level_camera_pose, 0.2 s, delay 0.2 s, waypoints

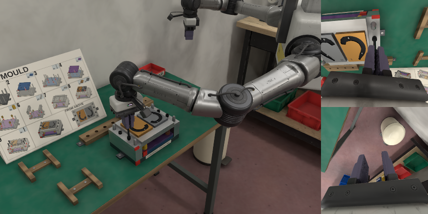R 150 567 1499, 0 100 0, -3 0 100, 31. L -105 598 792, 0 100 1, -87 0 -50, 6. Base. Camera 754, 0 56 83, 100 -1 0
R538642625500600500497500600031 L474650448500600501413500450006 B500500500

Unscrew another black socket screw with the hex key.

L474645448500600501402500482000
